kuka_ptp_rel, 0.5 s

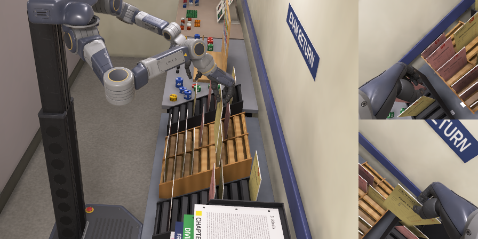R joints 52 80 -81 92 62 -66 31, 580 -217 1233, 1 1 -100, 98 18 1, 0, tips 16 39 124, 21 53 126, 4 52 125, -13 48 122, -28 49 109. L joints 75 62 -104 107 39 -53 35, 475 247 1088, 0 -1 -100, -99 15 0, 14, tips 15 -32 124, 21 -61 126, 4 -62 126, -13 -62 122, -28 -64 109. Torso joints 823. Base. Camera 471 -1627 2014, -3 85 -53, 100 5 3

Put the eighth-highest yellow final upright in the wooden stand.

R: PTP_REL {A1 -3.11, A2 -11.21, A3 -9.25, A4 5.11, A5 -16.12, A6 5.26, A7 14.03}
L: PTP_REL {A1 6.25, A2 3.17, A3 -2.26, A4 -11.87, A5 12.90, A6 12.03, A7 -16.60}
L: GRIP(13.9)
SET_torso({t1 0.9})
